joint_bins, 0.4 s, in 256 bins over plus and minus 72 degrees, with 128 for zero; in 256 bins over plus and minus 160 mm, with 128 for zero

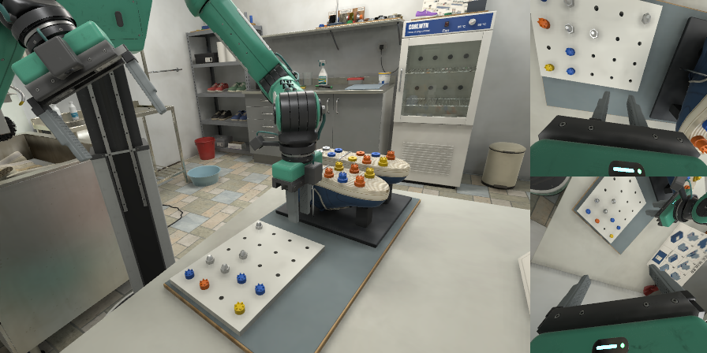R joints 24 5 -36 116 24 -102 60, 517 13 365, 31 36 -88, 15 90 42, 110. L joints 17 34 -32 93 38 -90 50, 518 302 139, -1 0 -100, -36 93 0, 32. Torso joints 901. Base. Camera 952 9 439, -82 42 -38, 48 88 -7

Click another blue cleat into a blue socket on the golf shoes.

128 128 128 128 128 128 128 255 135 110 119 109 117 134 131 75 128 128 128 128
